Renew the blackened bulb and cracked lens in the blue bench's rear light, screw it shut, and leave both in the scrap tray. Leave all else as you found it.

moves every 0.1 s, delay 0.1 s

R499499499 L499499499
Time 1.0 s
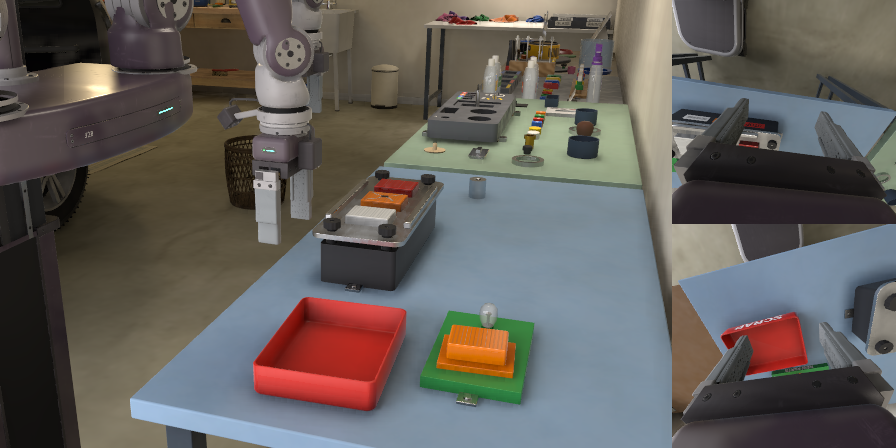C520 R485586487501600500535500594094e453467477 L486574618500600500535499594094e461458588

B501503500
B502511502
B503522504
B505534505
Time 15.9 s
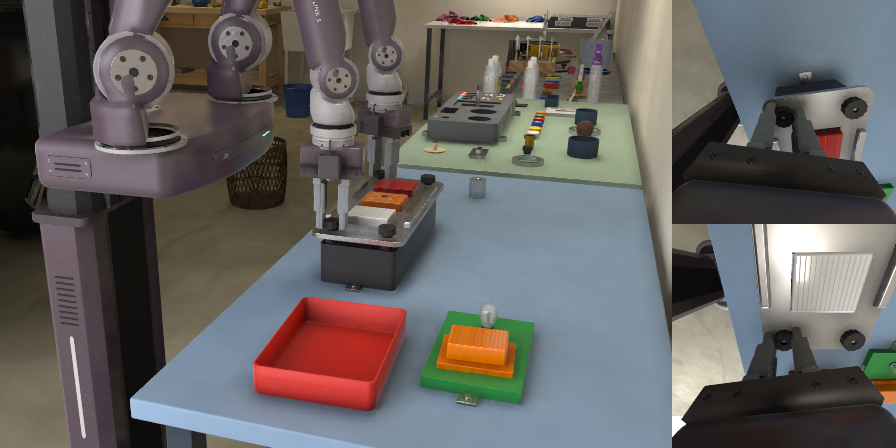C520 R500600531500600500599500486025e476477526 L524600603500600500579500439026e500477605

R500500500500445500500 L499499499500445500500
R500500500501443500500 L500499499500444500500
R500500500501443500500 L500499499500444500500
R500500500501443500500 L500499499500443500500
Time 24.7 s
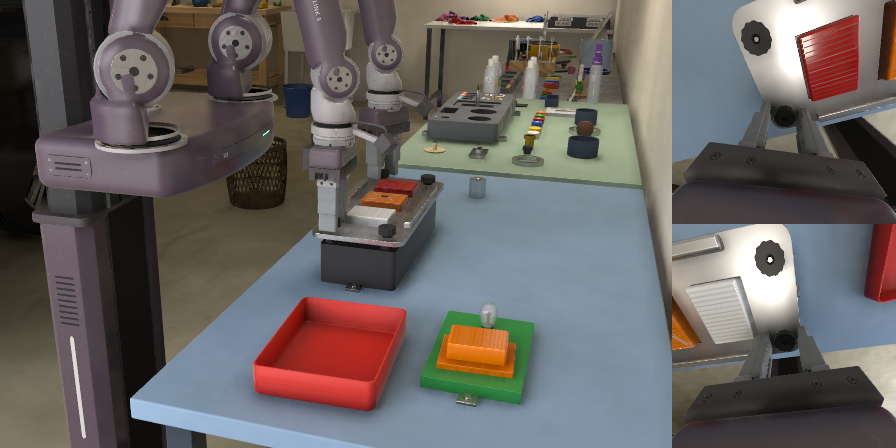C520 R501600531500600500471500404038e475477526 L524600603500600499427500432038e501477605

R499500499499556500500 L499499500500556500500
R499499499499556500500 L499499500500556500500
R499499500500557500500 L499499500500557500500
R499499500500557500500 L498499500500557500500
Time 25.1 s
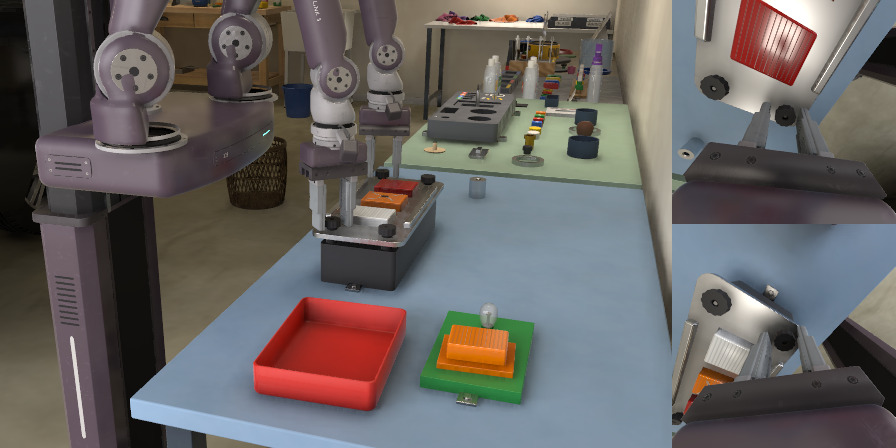C520 R501600531500600500405500468038e475477526 L525600603500600500402500519038e501477605

R499499500499556500500 L498499500500556500500
R499499500499556500500 L499499500499556500500
R499500500500557500500 L499499500499557500500
R499500500500557500500 L499499499500557499500
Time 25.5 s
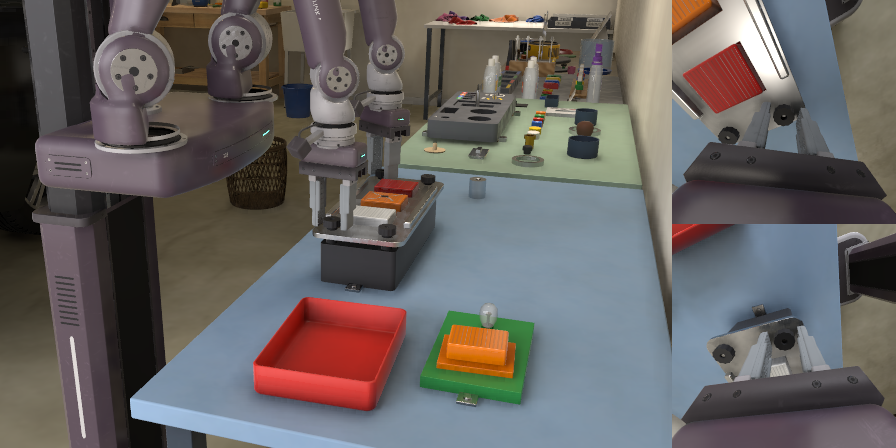C520 R501600531500600500414500551038e475477526 L525600603500600500450500587038e501477605

R499499499500556500500 L499499499500556499500
R499499499500556500500 L499499500500556500500
R499499500500556500500 L499499500500557500500
R498499500499557500500 L499500500500557500500
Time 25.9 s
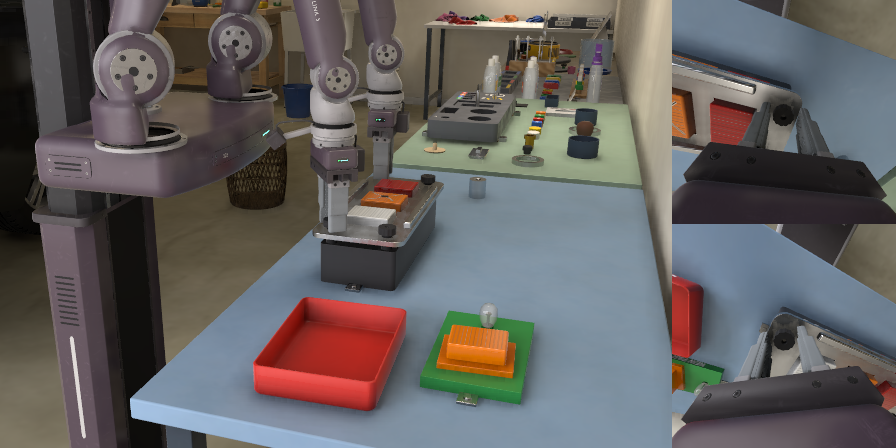C520 R501600531500600500482500598038e476477526 L525599603500600500533500594038e500477605

R498499500499557500500 L499500500500556500500
R499500500500557500500 L498499500500556500500
R499500500500556500500 L499499500500557499500
R499499500500556500500 L499499499500557499500
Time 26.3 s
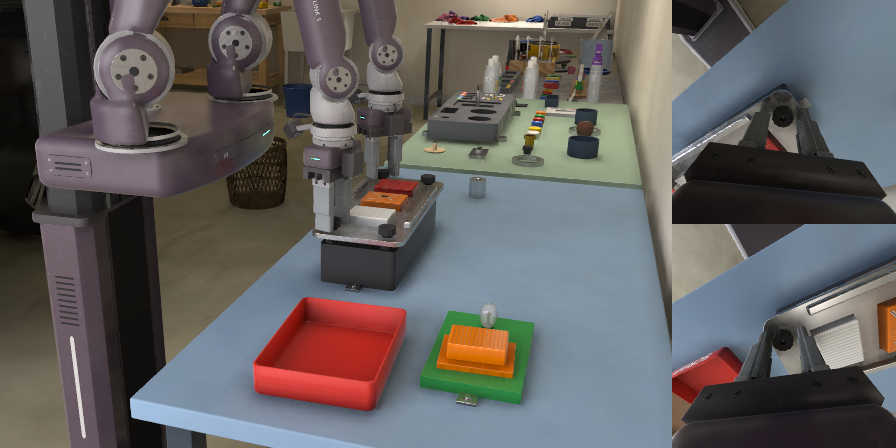C520 R501600531500600500554500584038e476477526 L524600603500600500588500547038e500477605

R499499500500557500500 L499499500500556500500
R499499500500557500500 L499499500500556500500
R499499500500552500500 L499499500500553500500
R498499499500532500500 L499499500500533499500
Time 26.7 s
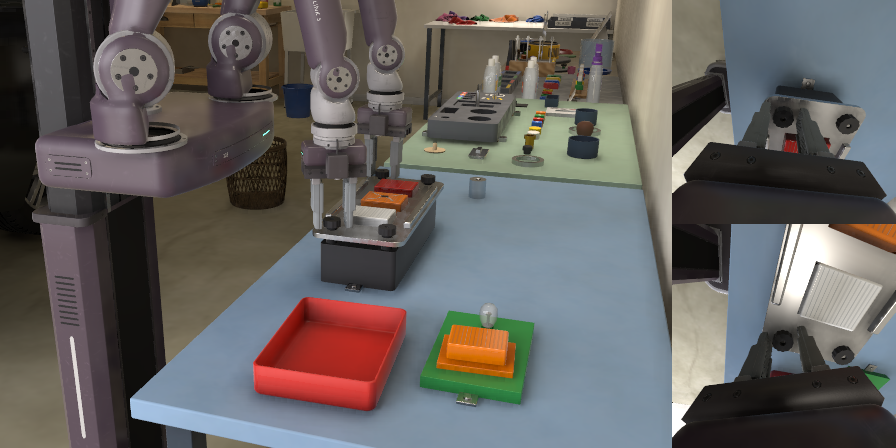C520 R501600531500600500600500505038e476477526 L525600603500600500589500455038e500477605

R498500499500512500462 L499499500500511499462
hold
R500499500 L499499499500500500500
L499499499
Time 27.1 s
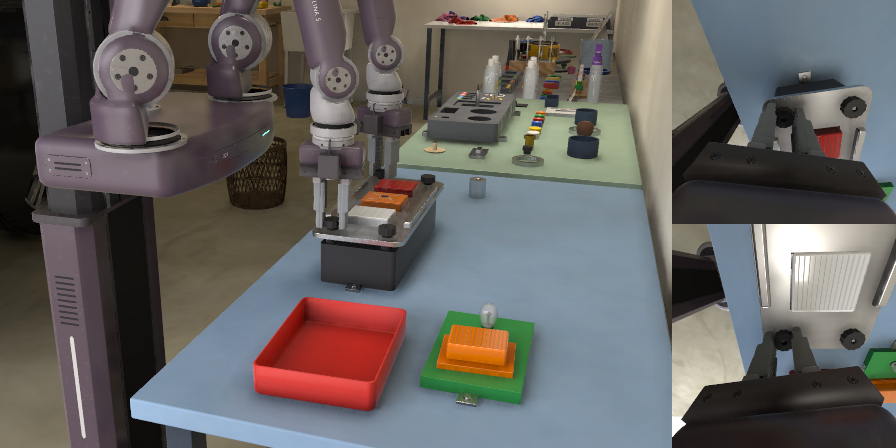C520 R500600531500600500599500485025e476477526 L525600603501600500578499438025e500477605

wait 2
R500499500500475499500 L499499499500475500500
R500499500500451499500 L499499499500451500500
R500499500501443499500 L499499499500443500500
R500499500501442499500 L499499499500442500500
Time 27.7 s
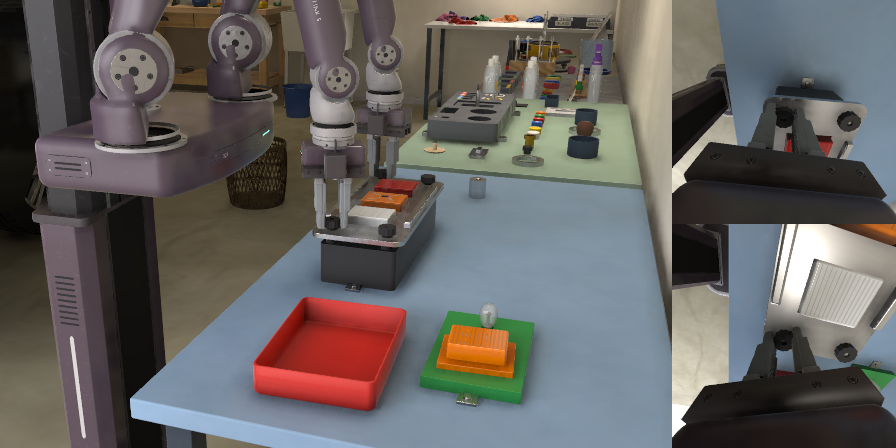C520 R500600531500600500598500520025e476477526 L524600603501600500595499469025e500477605

R500499500501442500500 L500499499500442500500
R500499500501443500500 L500499499500442500500
R500499500501443499500 L500499499500441500500
R500499500501442500500 L501499499500441500500
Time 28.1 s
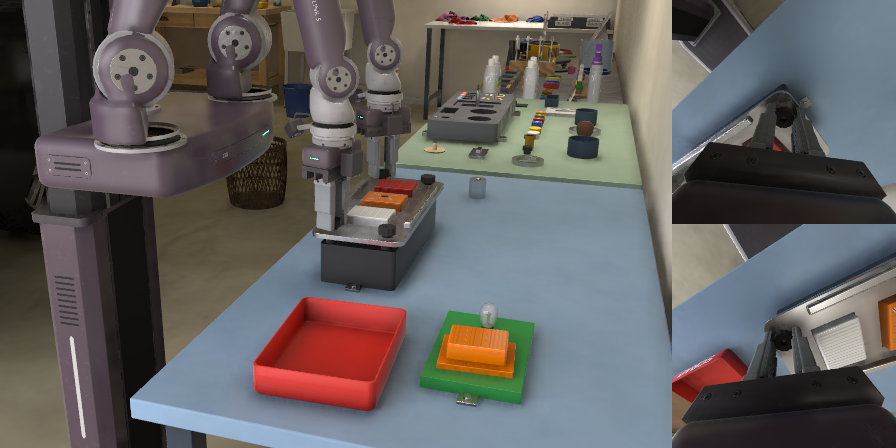C520 R500600531500600500548500588025e475477526 L524600603500600500585500552025e500477605

R500499500501442500500 L501499499500442500500
R500499500501443500500 L501499500500442500500
R500499500501443500500 L501499500500442500500
R500499500501443500500 L502499500500441500500
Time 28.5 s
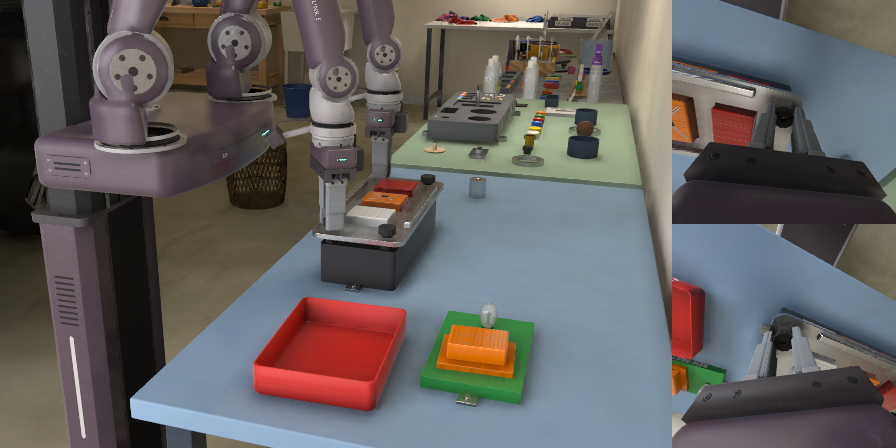C520 R500600531500600499473501596025e475477526 L524600603500600500526500597025e500477605

R500499500501443500500 L502499501500441500500
R500499500501442500500 L502499501500442500500
R500499500501442501500 L501499501501442500500
R500499500501443501500 L501499502501441500500
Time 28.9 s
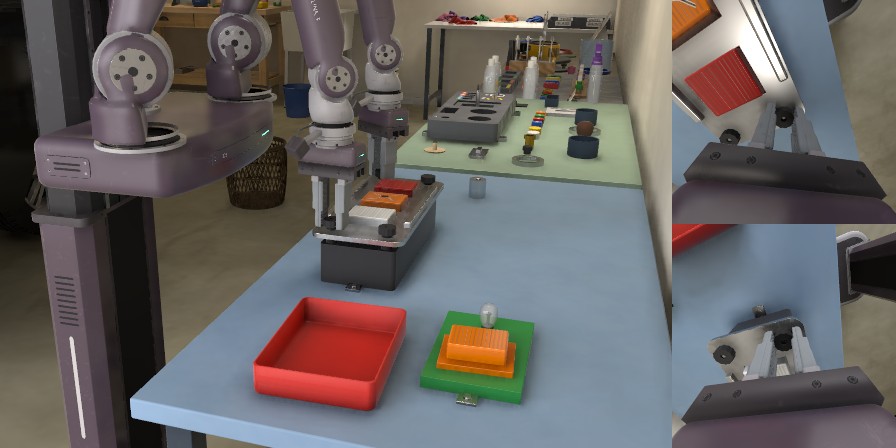C520 R500600531501600500405501532025e475477526 L524599602500600499434501576025e500477605

R500499500501443500500 L501499502500441500500
R500499500501443500500 L501499502500442500500
R500499500500443500500 L500498502500442500500
R500498500500442500500 L500498502500442501500
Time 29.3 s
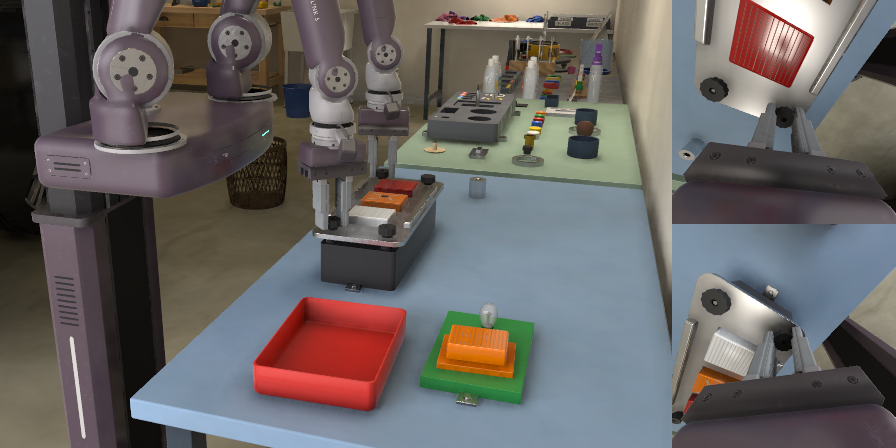C520 R500600531500600500414500448025e475477526 L524599602501600499400501499025e500477604

R500497500501442500500 L499498502501442501500
R499497500501447500500 L499498502501446500500
R499498500500467499500 L499498501501466500500
L499498501500487500500
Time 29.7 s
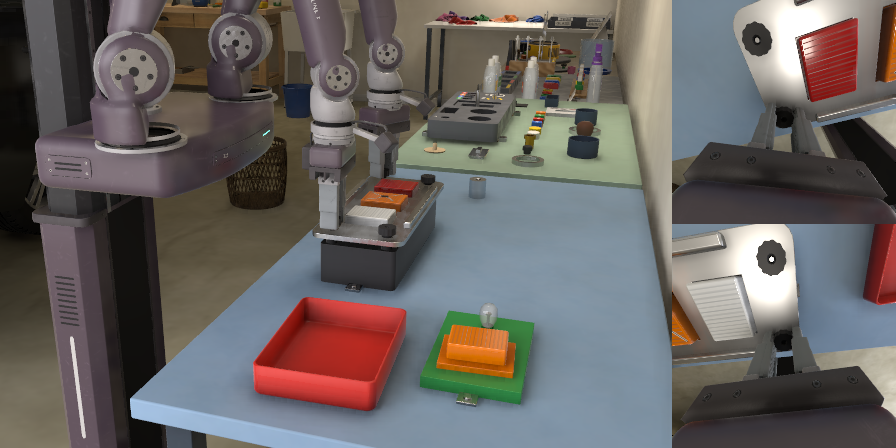C520 R501599531500600500473500404025e474477526 L525599603500600499428500431025e500476605

R499499500500498500500
hold
hold
R499494501 L499493501
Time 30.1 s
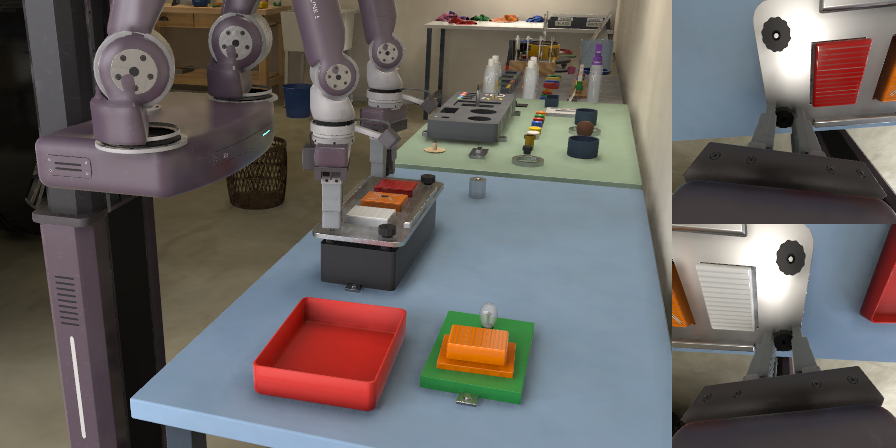C520 R501599531500600500493500400025e474477526 L525599603500600499444499417025e500476605

R499488500 L499486501
R499483499500501500500 L499482502501502500500
R500482498500504500500 L500482505501505500500
R502485490500513500500 L503486511500516500500
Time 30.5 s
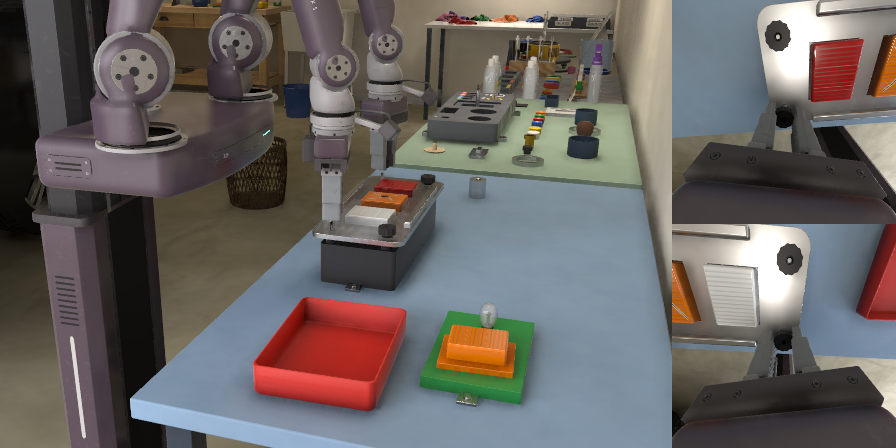C520 R501595530500600500492500400025e471474525 L525594603500600500443500418025e496473605

R504490481500523500500 L506492518500529500500
R506496473500535501500 L508498526500541500500
R508501467499544501500 L509503530500549500500
R509509465499548500500 L510510530500553499500
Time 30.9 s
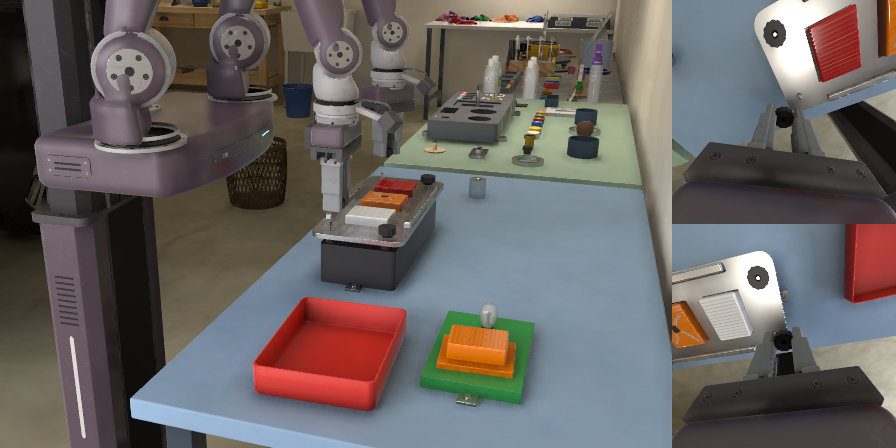C520 R502590525500600501467501406025e469472520 L527590609500600499420500440025e495471610

R509515466499550500500 L508516528501553499500
R507522470499551500500 L507523523501553499500
R506529476498551500500 L505528518501554500500
R504534482498551500500 L503531514501554499500
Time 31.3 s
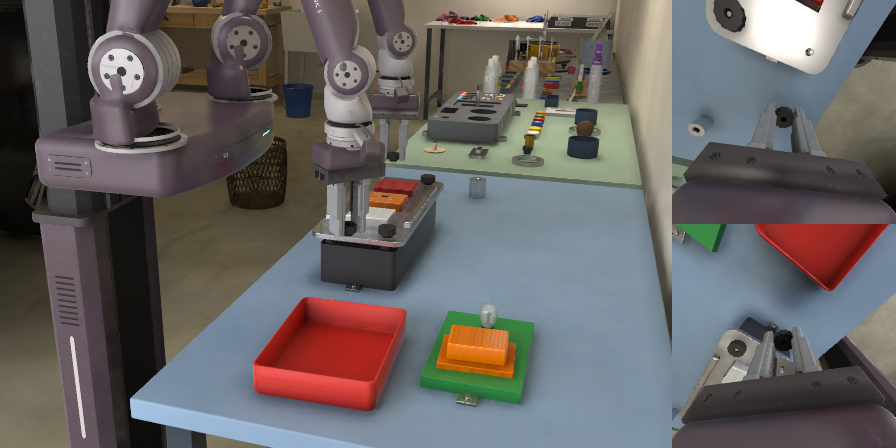C520 R506597509500600501408500460025e475476512 L531597623500600499403500524025e502477617

R502536487499550500500 L502532510500553499500
R500534492499545500500 L501531506500550499500
R500531496499538500500 L500529503500544499500
R499526498499525500500 L499525501500529500500
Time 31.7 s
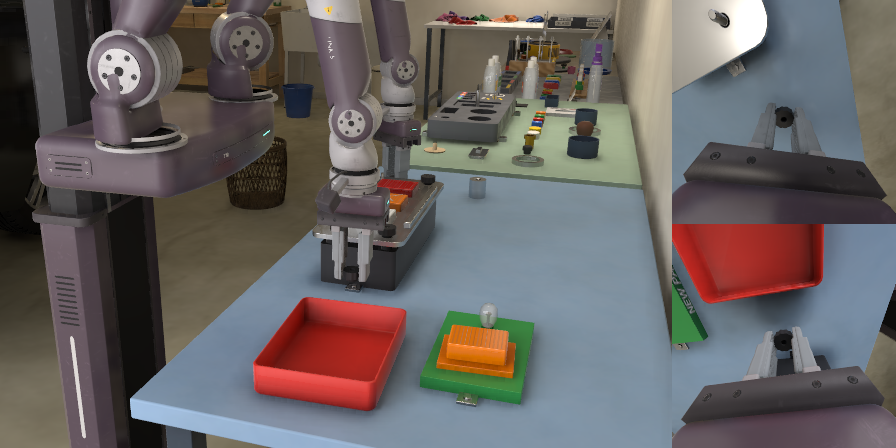C520 R508612503500600500405500532025e485488507 L533611628500600499449501586025e511488622

R499521499500512499500 L499521500500515500500
R499514500500504499500 L499514499501506499500
R499507499 L498507499
R499502499 L498502499500500500500
